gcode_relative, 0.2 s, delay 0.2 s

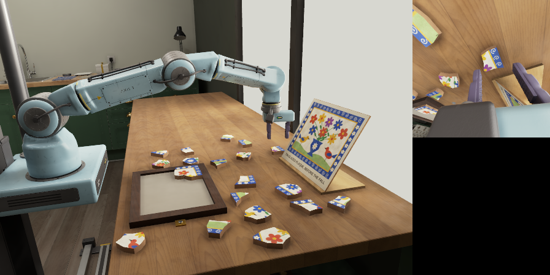R 774 34 63, 0 0 -100, 97 -23 0, 51. Base. Camera 358 -933 397, 18 94 -30, 98 -20 -5

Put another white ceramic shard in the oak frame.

G91 G1 X0.8 Y-0.4 Z-19.2 A0.0 B0.0 C0.5 S43.2
